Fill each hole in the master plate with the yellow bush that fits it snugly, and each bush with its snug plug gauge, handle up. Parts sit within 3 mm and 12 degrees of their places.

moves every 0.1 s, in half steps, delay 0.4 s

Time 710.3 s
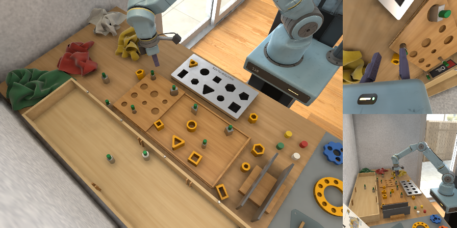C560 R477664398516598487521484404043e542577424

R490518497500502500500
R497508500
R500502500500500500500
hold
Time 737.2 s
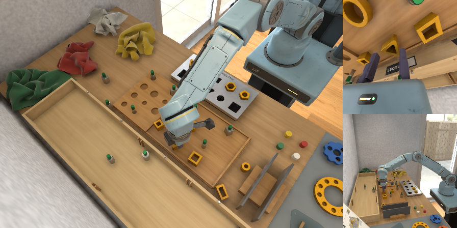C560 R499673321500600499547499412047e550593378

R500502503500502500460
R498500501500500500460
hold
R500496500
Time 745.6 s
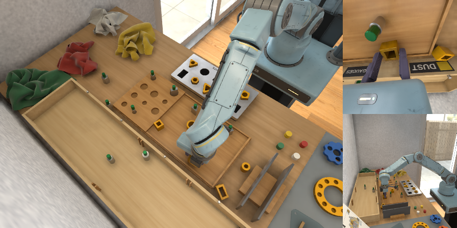C560 R515677308499600499582500443040e554594373

R500490500
R500482500
R500478500
R500484500
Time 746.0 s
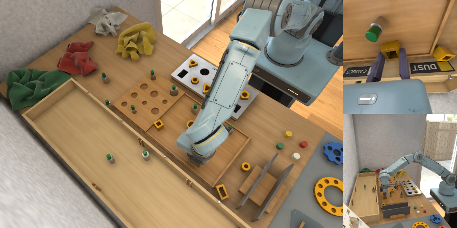C560 R515677308499600499582500443033e554594373

hold
hold
R500480500
R502460503
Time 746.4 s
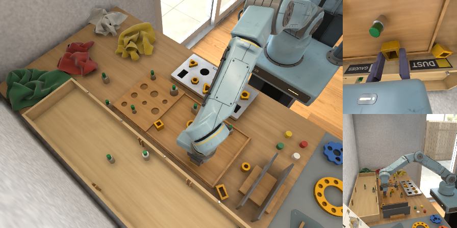C560 R515673308499600499582500443033e554593374

R511448514
R521448527500502500500
R536462546500504500500
R547484560500504500500
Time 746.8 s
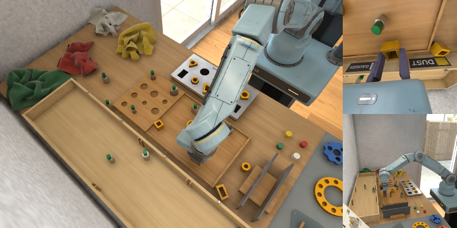C560 R515671308500600499582500443033e555592374

R557496572502504499500
R563498580502506499500
R565498584500506500500
R565500584502506499500
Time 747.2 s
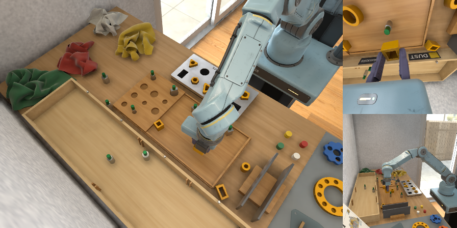C560 R520661315499600498581500442033e559581381

R565500584500506497500
R566500581500506497500
R557502572502506499500
R548510561
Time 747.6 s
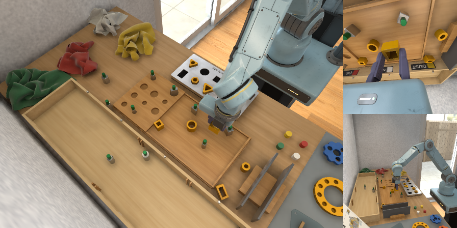C560 R533661331499600498579500438033e568567393

R534530544500502500500
R521548527
R510546513
R504530505
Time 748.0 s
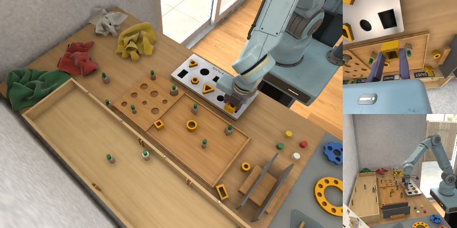C560 R547661349500600498576499435033e578558403

R500514500
R500506500
hold
hold
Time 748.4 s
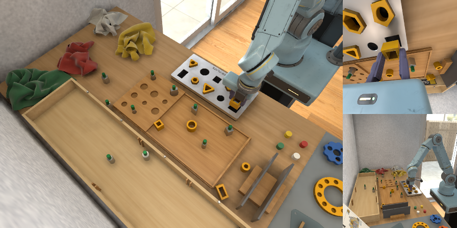C560 R552669356500600498575499434033e578557404

hold
R499504498501500502500
R499510496
R500512497
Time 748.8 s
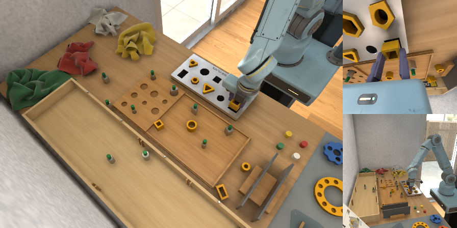C560 R552671356500600498575499434033e577558403

R500510500
R500510500e492506499
R500512500e492506499
R498514501e492506496
R500514500e492506493
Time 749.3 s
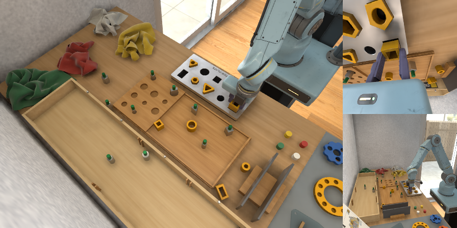C560 R552673355499600499575500434033e577559401

R500512500e494504492
R500510500e495502494
Re498502497
hold
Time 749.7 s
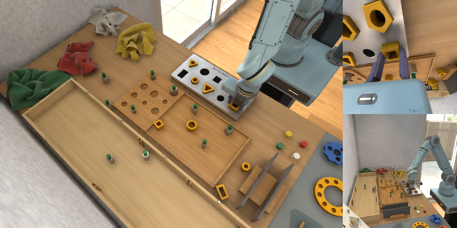C560 R552676356499600499575500434033e575560400

hold
hold
R502504499500500500515
R502504499500500500508
hold
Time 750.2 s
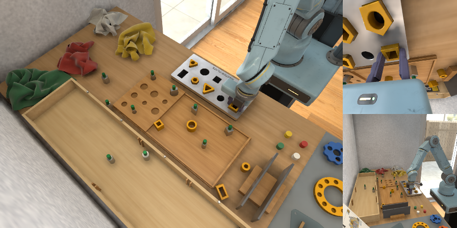C560 R552677356499600499575500434033e574561399

R502502499
R502500499
hold
hold
hold
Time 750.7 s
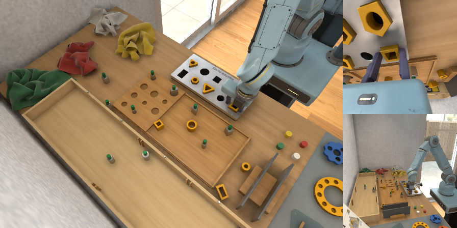C560 R552678355499600499575500434041e574561399

R500480497500498500500
R499462493498492501500
R499452473498474501500
R500454452497454500492
R501464436497442500500
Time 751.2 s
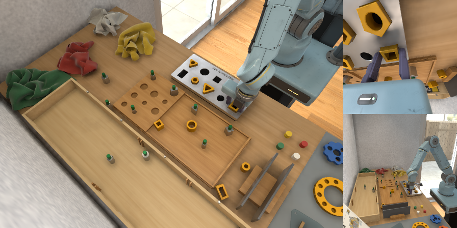C560 R552677355499600499575500434041e574561399

R502478428497440500500
R501490420497440500500
R501494420497438500500
R501498420497438500500
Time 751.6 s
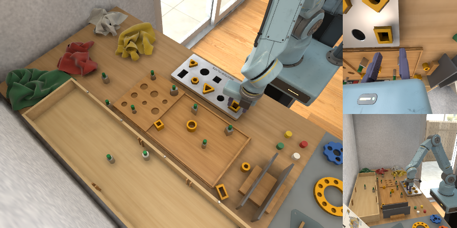C560 R552667348499600497589499455039e577559402

R501502420497440500500
R502508422497440500500
R501514423496440501500
R500524429496442501500
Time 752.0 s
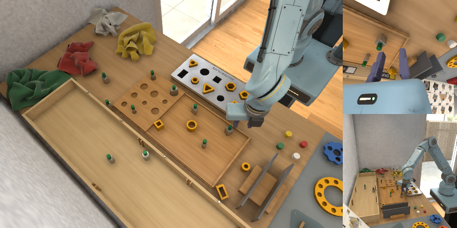C560 R553665330501600496600499501033e571564396

R502532440497448500500
R502534463497468500500
R500528484498488501500
R499514496
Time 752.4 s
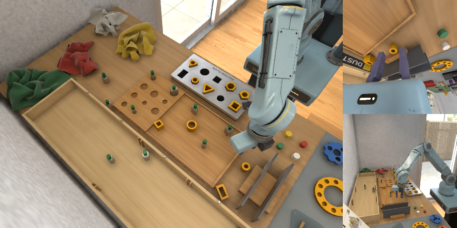C560 R553667313503600495589500545033e564573386

R500506500500500500500
hold
hold
hold
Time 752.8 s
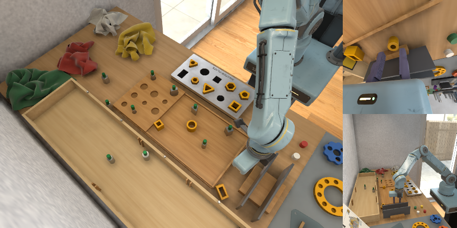C560 R553673306504600495578500563033e561582379

R500506500
R500514500497500500500
R500522500
R498522501
R500518500
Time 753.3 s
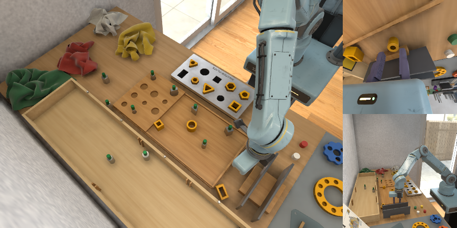C560 R553674306504600495578500563033e560582379

R500512500500500500467
R499506498
hold
R499500498
